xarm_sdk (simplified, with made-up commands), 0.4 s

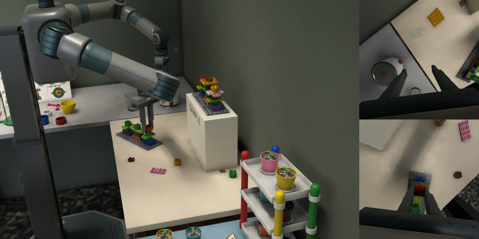R 416 -67 90, 0 0 -100, -89 -46 0, 31. L 580 249 177, 0 0 -100, -48 -88 0, 80. Base. Camera 109 -1808 911, 24 88 -41, 96 -28 -5
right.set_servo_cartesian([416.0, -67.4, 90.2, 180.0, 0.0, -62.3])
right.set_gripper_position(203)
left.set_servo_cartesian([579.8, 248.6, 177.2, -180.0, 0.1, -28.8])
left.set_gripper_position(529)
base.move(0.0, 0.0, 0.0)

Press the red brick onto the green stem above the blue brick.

right.set_servo_cartesian([416.1, -67.2, 93.8, 180.0, -0.1, -62.3])
right.set_gripper_position(3)
left.set_servo_cartesian([579.9, 248.5, 177.3, -180.0, 0.1, -28.8])
base.move(0.1, -0.1, 0.0)
